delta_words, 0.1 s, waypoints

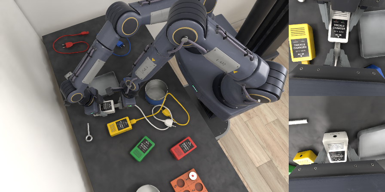R -192 890 350, 34 94 7, -19 0 98, 55. L -110 882 366, -35 93 -6, -19 -1 98, 18. Base. Camera 912, 0 91 42, 100 0 0

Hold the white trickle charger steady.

R right 1 tipaway 0 close 10 L left 4 near 1 tipaway 0 close 18
